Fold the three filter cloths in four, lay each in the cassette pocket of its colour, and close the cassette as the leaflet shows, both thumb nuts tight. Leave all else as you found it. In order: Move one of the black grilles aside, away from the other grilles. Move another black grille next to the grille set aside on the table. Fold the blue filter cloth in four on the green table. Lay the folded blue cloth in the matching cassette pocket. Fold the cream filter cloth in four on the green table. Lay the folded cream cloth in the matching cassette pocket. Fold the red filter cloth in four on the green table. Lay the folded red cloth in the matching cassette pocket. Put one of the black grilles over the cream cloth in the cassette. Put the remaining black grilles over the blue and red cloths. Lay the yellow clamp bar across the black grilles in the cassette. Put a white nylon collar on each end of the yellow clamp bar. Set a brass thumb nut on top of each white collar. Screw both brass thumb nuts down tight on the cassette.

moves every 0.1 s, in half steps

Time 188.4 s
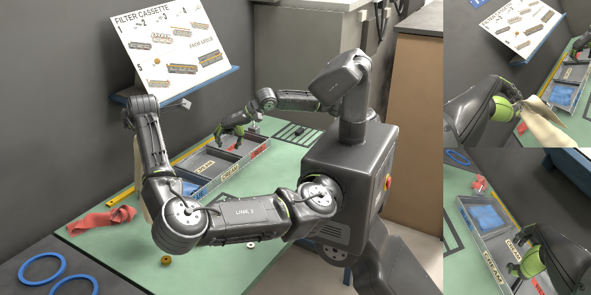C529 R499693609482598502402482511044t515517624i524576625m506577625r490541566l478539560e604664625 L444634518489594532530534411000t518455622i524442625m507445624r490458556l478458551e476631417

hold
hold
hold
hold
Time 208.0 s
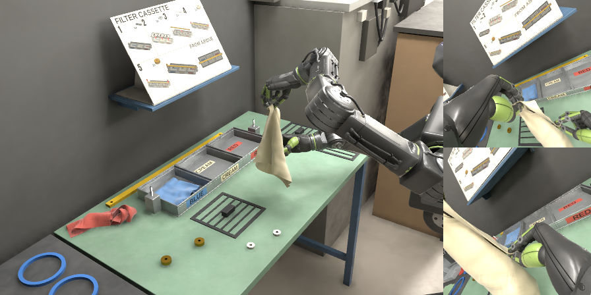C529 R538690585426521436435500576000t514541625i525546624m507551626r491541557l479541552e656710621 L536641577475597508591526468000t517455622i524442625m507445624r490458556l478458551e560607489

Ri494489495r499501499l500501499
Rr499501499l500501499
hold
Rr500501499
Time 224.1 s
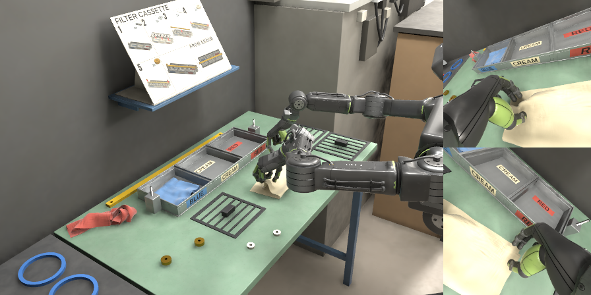C529 R549719637517595474411526537030t515524624i523569626m506570625r490541566l479539560e640673638 L533716590499598517599503489030t515475625i524431625m506430625r490460566l479461560e550659503

R496474494502488504500 L487472489500514502500e493478478
R501480484505478508500t500498500i500502500m500502500 L487474479498524504500t500501500i500499500m500499500
R503482480507474508500m500501500 L486476471496530504500
R505482478505474508500t500498500i500502500m500502500 L486478471496530504500t500501500m500499500
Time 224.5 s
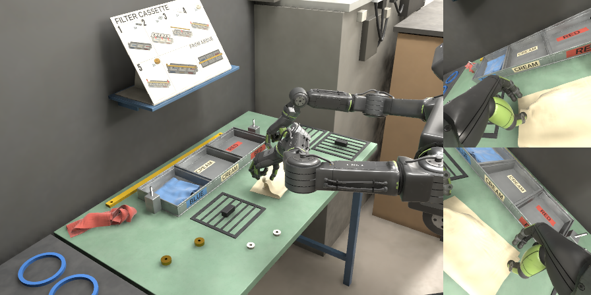C529 R549715635516597480405520523034t515522624i523571626m506571625r490541566l479539560e640672638 L530711585499599516596506471032t515476625i524430625m506430625r490460566l479461560e548655495

R505484478505474508500m500501500 L486478471496530504500
R505484478505474508500t500498500i500502500m500502500 L486478473496530504500t500502500i500499500m500499500
R505482478505474510500 L486478473498530504500t500501500
R505482480505474510500t500498500i500502500m500502500e506496506 L486478471498530504500t500501500i500498500m500499500
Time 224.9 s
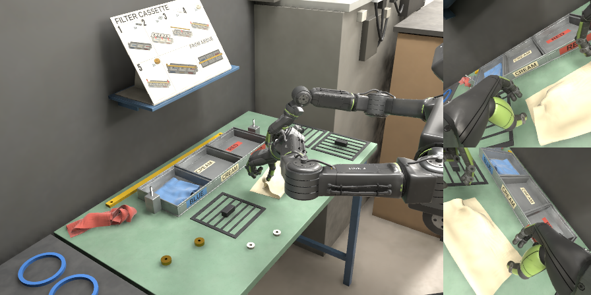C529 R549712631513598486401514506037t515521624i524573626m506573625r490541566l479539560e642673639 L527708580499599514588508453034t515478625i524429625m506429625r490460566l479461560e546652485

R505484480505474508500e502494504 L486476471496530504500t500501500
R505482478505472508500t500498500i500502500m500502500 L486476473496530504500m500499500
R505484478505472508500 L486478473496530502500t500501500
R505484480505474508500t500498500i500502500m500502500 L486478473498530502500t500501500i500499500m500499500
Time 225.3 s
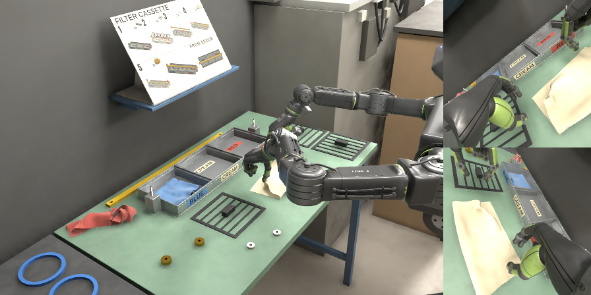C529 R550708626509599493402508484041t515519624i524575626m506575625r490541566l479539560e643672640 L523702574499599511573509432036t515478625i524428625m506428625r490460566l479461560e546649476

R505482480505474508500 L486478473498530504500t500501500e504482468
R505482480505474510500t500498500i500502500m500502500 L486478473496530504500t500502500m500499500e504486472
R505482480505474510500 L486476471496530504500m500499500e504490474
R507484480505474508500t501497500i500502500m500502500 L488478473496532504500i499499500m500499500
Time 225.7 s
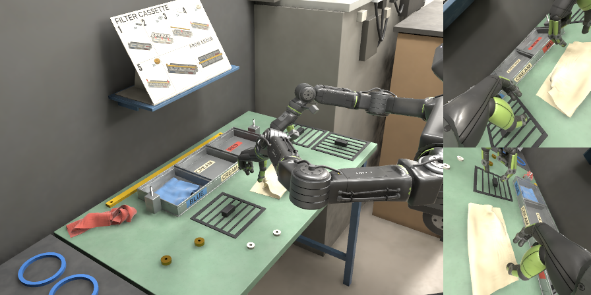C529 R550705622504600498406503465045t514517624i524577626m506577626r490541566l479539560e644672641 L520698568498600509555509417038t515480624i524427625m506427625r490460566l479461560e547647468

R507484480505474508500 L488478473496532504500m500499500
R505484482505476508500 L488478475498528504500
R503490488502484504500 L493486484498518504500
L498494494
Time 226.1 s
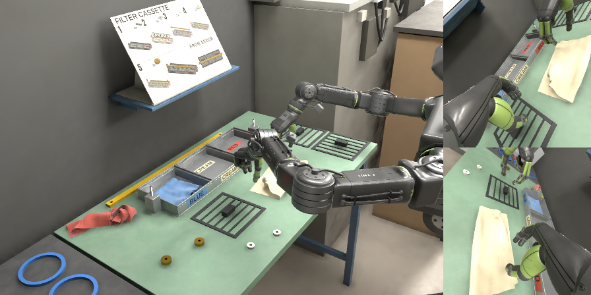C529 R551703619500600501413500452048t515515624i524578626m506579626r490541566l479539560e644672640 L517695563496600508540509409039t515480624i523426625m506426625r490460566l479461560e548646464

hold
hold
L504498500
hold
R504498500 L504498500
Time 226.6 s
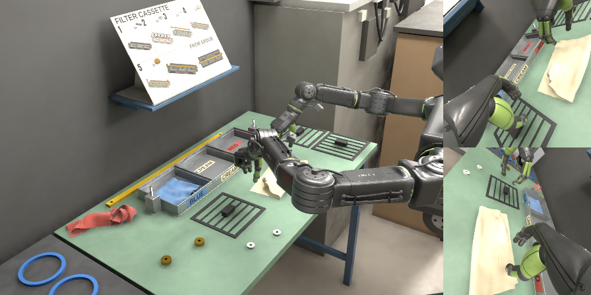C529 R551703619500600500412500452048t515515624i524578626m506579626r490541566l479539560e643672640 L517695564496600508540509409040t515480624i523426625m506426625r490460566l479461560e548646464

L504498500
R504498500
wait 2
R499506490500488500500
R495516480500476500500
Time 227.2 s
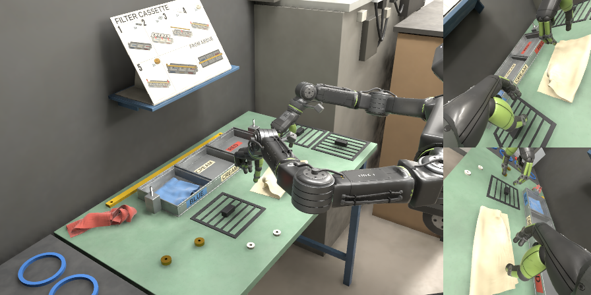C529 R551703618500600500414500449048t515515624i524578626m506579626r490541566l479539560e643672640 L518695564496600508540509409040t515480624i523426625m506426625r490460566l479461560e548646464

R494522476498470500500
R494520476500470500500
R494520476500470502500 L504498500
R494520476500470502500
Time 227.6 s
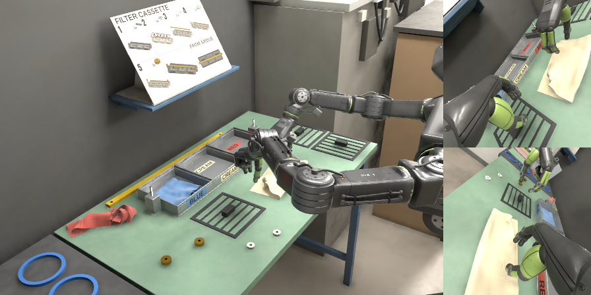C529 R549708613499600500428499431048t515515624i524578626m506579626r490541566l479539560e638674636 L518695564496600508540509409040t515480624i523426625m506426625r490460566l479461560e548646464

R494520476500472500500
R494518476500472500500
R494520476500470500500
R495518478500472500500
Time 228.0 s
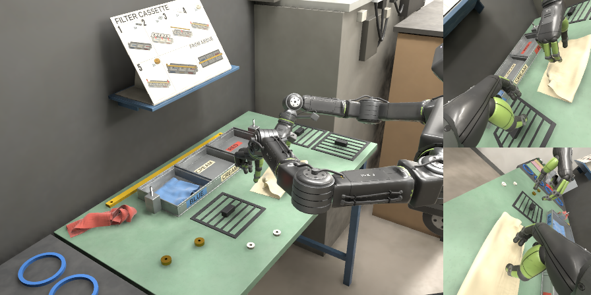C529 R547713608499600499445499417048t515515624i524578626m506579626r490541566l479539560e632675631 L518695564496600508540509409040t515480624i523426625m506426625r490460566l479461560e548646464

R497510486500484500500
R502502496
hold
hold
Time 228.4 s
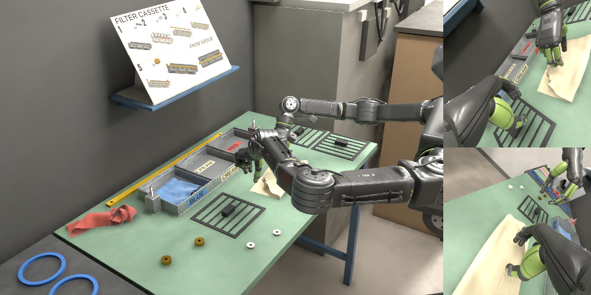C529 R546715606500600499451499413048t515515624i524578626m506579626r490541566l479539560e630675629 L518695564496600508540509409040t515480624i523426625m506426625r490460566l479461560e548646464

hold
hold
R502506500
R502512500
R502516500
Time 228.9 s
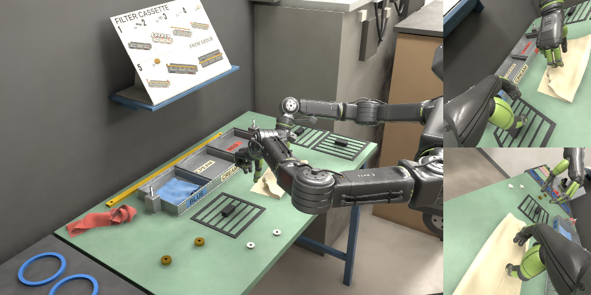C529 R546716606500600499451499413048t515515624i524578626m506579626r490541566l479539560e630676629 L518695564496600508540509409040t515480624i523426625m506426625r490460566l479461560e548646464

R504516500
R504516500
R504514502
R502512500
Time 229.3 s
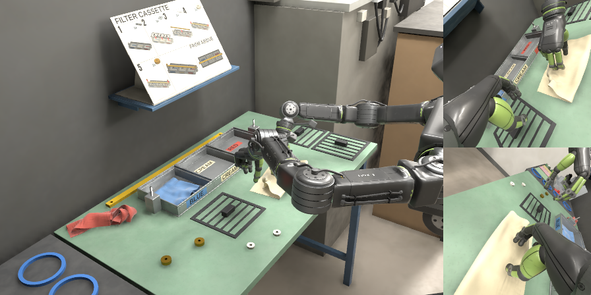C529 R547720606500600499451499413048t515515624i524578626m506579626r490541566l479539560e630678628 L518695564496600508540509409040t515480624i523426625m506426625r490460566l479461560e548646464

R502512500
R502512500
R502510500
R502510500
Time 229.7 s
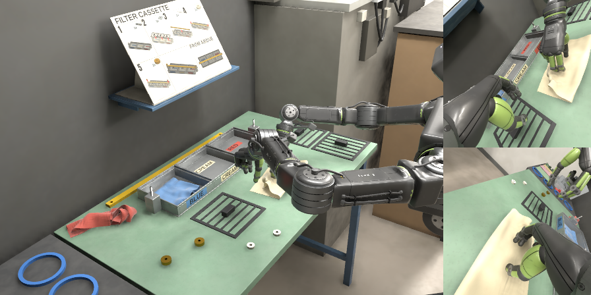C529 R546723606500600499451499413048t515515624i524578626m506579626r490541566l479539560e630679628 L518695564496600508540509409040t515480624i523426625m506426625r490460566l479461560e548646464

R504510500
R504510500
R502508500
R504510500
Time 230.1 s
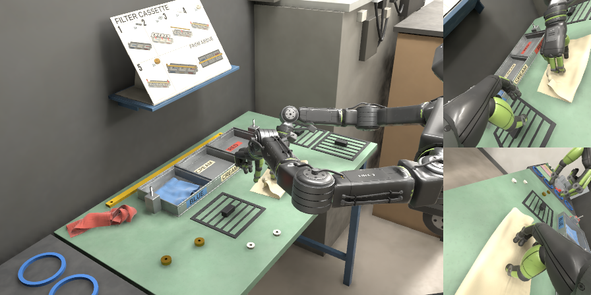C529 R546725606499600499451499413049t515515624i524578626m506578625r490541566l479539560e630680627 L518695563496600508540509409040t515480624i523426625m506426625r490460566l479461560e548646464

Rt500501500
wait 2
Ri500499500
Rt500508500i500496500m500497500l500500499
Rt501514499i500493499m500494499r500500497l501500497
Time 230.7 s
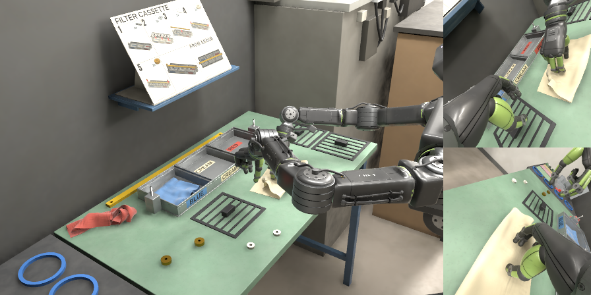C529 R546725606499600499451499413045t515516624i524577625m506577625r490541566l479539559e630680627 L518695563496600508540509409040t515480624i523426625m506426625r490460566l479461560e548646464

Rt501518497i499491499m500491498
Rt501515497i499492499m500492498r500500497
Rt500507499m500495500r500500497l501500497
Rt500500501i500497500r500500498l500500498
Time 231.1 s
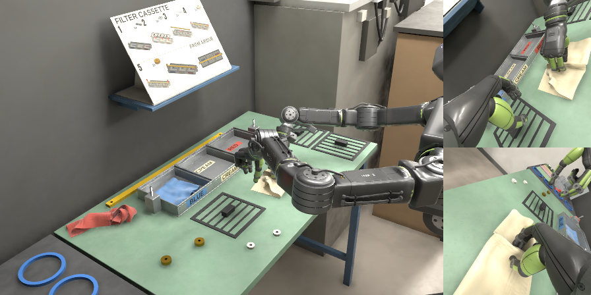C529 R546725606499600499451499413022t516532622i523569624m506568624r490540561l479539556e630680627 L518695563496600508540509409040t515480624i523426625m506426625r490460566l479461560e548646464

R504506504t500496502i500500501m500501501r500500499l500500499
Rt499492502i501503501m500504501r500500502l500500503e498494502
Rt499489502i501504501m500506501r500500504
Rt499489502i501505501r500500504l500500503
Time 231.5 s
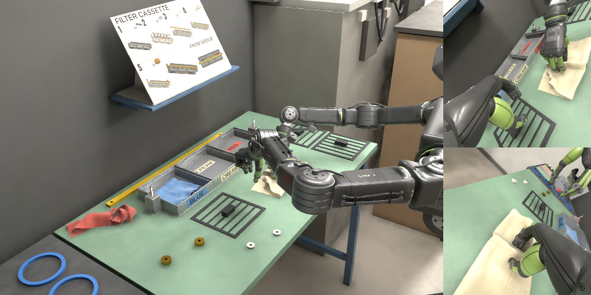C529 R546725606499600499451499413030t515526624i523571625m506572625r490540564l479539558e630679627 L518695563496600508540509409040t515480624i523426625m506426625r490460566l479461560e548646464

Rt499489502i501505501m500504501l500500502
Rt500490501r500500502
Ri500504500l500500501
Rt500492500
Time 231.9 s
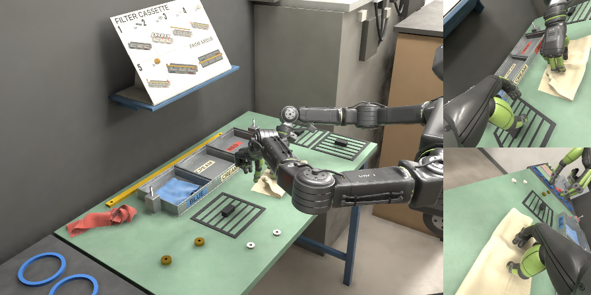C529 R546725606499600499451499413039t515520624i524574626m506574625r490540566l479539559e630679627 L518695563496600508540509409040t515480624i523426625m506426625r490460566l479461560e548646464

Rm500501500
Rt500498500i500501500
Rt501510499i500495499m500496499r500500499l500500499
Rt502520497i499490499m500491498r500500497l500500497
Rt503530492i499486497m500487496l501500497
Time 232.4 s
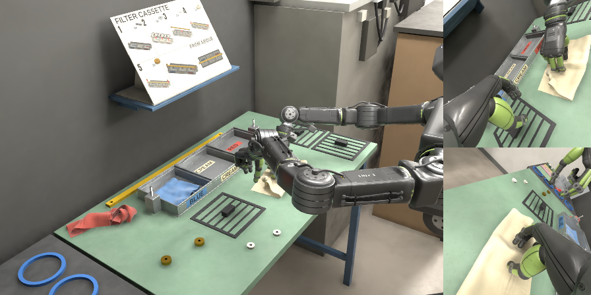C529 R546725606499600500451499413031t515525623i523571625m506571624r490540565l479539558e630679628 L518695564496600508540509409040t515480624i523426625m506426625r490460566l479461560e548646464

Rt502525492i499488497m499488496r500500497
Rt501511497i499492499m500493499r500500497l501501497
Rt499497502i500499501m500499501
Rt499494503l500500499
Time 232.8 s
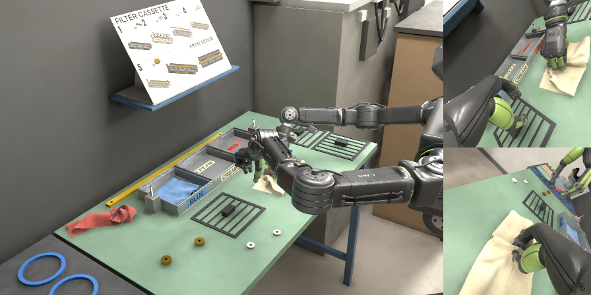C529 R546725606499600499451499413001t517544619i522561623m506560622r491540561l479540555e630679627 L518695563496600508540509409040t515480624i523426625m506426625r490460566l479461560e548646464

R504504502500500500500t499489504i501504501m500504502r500500502l500500502
Rt499484505i501507502m500507503l500500503
Rt499485503i501508502m500508502l500500503
Rt499486503i501508502m500507502r500500502
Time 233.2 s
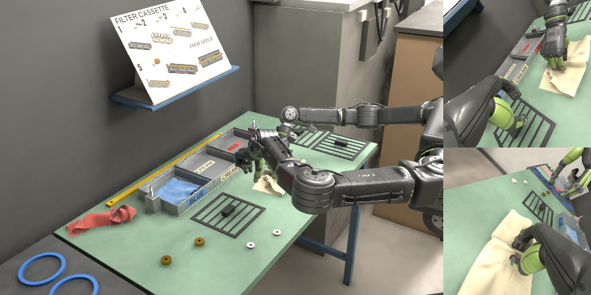C529 R546725606499600499451498413018t515532623i523565624m506566624r491540563l479540557e630679628 L518695563496600508540509409040t515480624i523426625m506426625r490460566l479461560e548646464

Rt499488502i501507501m500506501l500500502
Rt500490502i501506501r500500502
Rt500491501m500503501
Rt500502500i500499500m500499500
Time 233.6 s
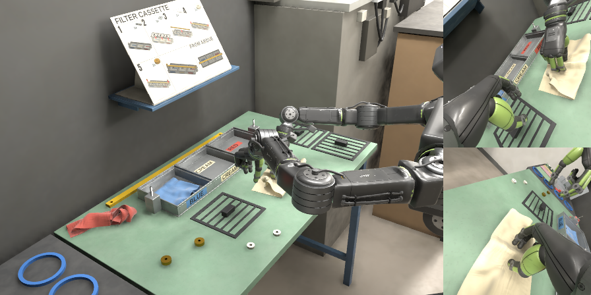C529 R546725606499600499451499413032t515525624i524571625m506571625r491540565l479540559e630679627 L518695563496600508540509409040t515480624i523426625m506426625r490460566l479461560e548646464

Rt501511498i499495499m500495499r499500499l500500499
Rt502519496i499491498m500491497r500500497l500500497
Rt502523493i499489497m500489496
Rt502519493i499490498m500491497r500500497
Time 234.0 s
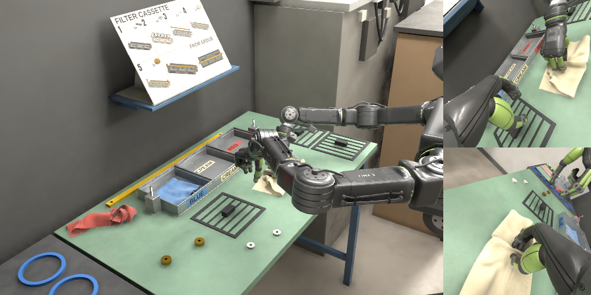C529 R546725606499600499451499413007t516541621i523563623m506563623r490540563l479540557e630679627 L518695564496600508540509409040t515480624i523426625m506426625r490460566l479461560e548646464

Rt501508497i499495499r500500497l501501498
Rt500499501i500499501m500499501l501501498
Rt499496503i500500501m500501502r500500497l501501498
Rt499494503i501501501l500500498
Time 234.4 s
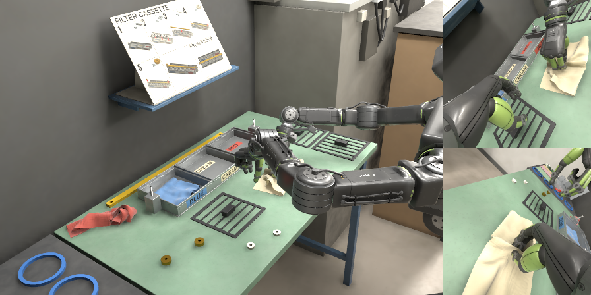C529 R546725606499600499451498413001t516544620i523560624m506560623r490540560l479541554e630679627 L518695563496600508540509409040t515480624i523426625m506426625r490460566l479461560e548646464

Rt499494503r500501498l500500498
Rm500501501
Rt500496501i500502501r499502500
Rt500495501m500502501r499501501l500500501
Rr500500502
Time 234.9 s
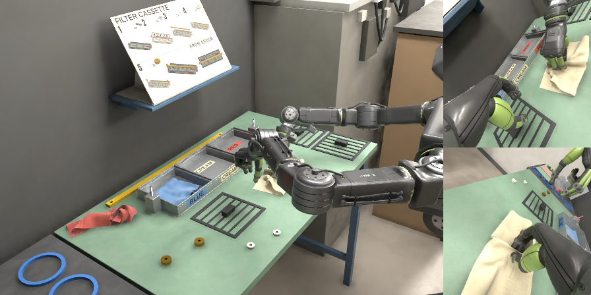C529 R546725606499600499451498413006t516539622i523561624m506561624r490542559l479541553e630679628 L518695563496600508540509409040t515480624i523426625m506426625r490460566l479461560e548646464

Rt499494502i501502501m500500501r500499507l500498506
Rt500500501
R504504502t501509497i500497499m500495498r500500502l501500503
Rt502518493i499492498m499491496r500500497l501501498
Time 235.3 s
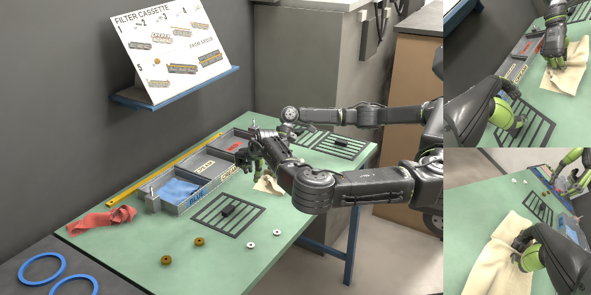C529 R546725606499600499451499413005t516540623i523561624m506560624r490541565l479539558e630679628 L518695563496600508540509409040t515480624i523426625m506426625r490460566l479461560e548646464

Rr500500497
Rt502517492i499492497m499491496r500500497
Rt502517492i499491497r500500497l500500498
Rm500491496l500500498
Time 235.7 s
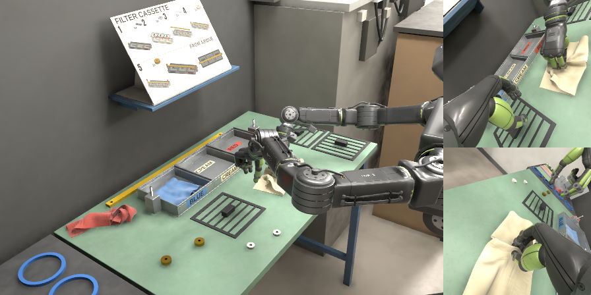C529 R546725606499600499451499413000t516544621i523558624m505557623r490541561l479540555e630679628 L518695564496600508540509409040t515480624i523426625m506426625r490460566l479461560e548646464

R504502502t502517492i498491497r500501497l500501498
Rt502518492m500490496r500501497l500501498
Ri498490497l500501498
Rr500501498l500501498
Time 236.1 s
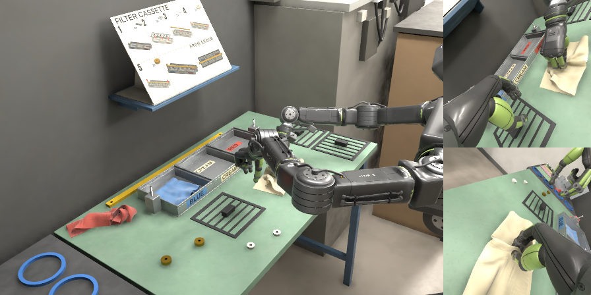C529 R546725606499600499451499413000t516545621i523559624m506557624r490541557l478541552e630679628 L518695563496600508540509409040t515480624i523426625m506426625r490460566l479461560e548646464

Rt502519491m499490495
Ri498489496m499489495r499501499
Rr499501499
hold
R504496500
R504486500
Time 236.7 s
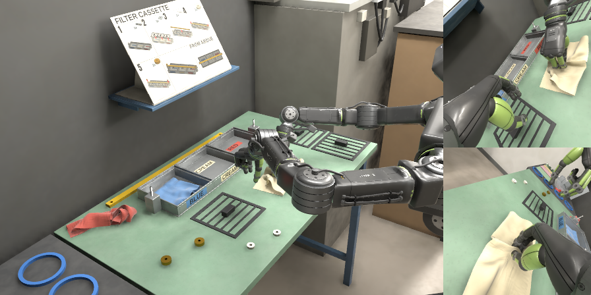C529 R546725606499600499451499413000t516545621i523558624m505556624r490543556l478542551e630679628 L518695563496600508540509409040t515480624i523426625m506426625r490460566l479461560e548646464

R504478500
R502472500i499488496
R502470500
R502470500t503520491
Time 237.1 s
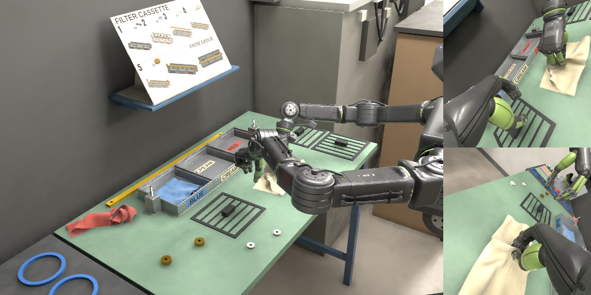C529 R546720606499600499451499413000t515545621i523557625m505556624r490543556l478542551e630677629 L518695564496600508540509409040t515480624i523426625m506426625r490460566l479461560e548646464

R502468500m500489495
R502464500
R504460500t503520490
R504458500i497488495m499488494
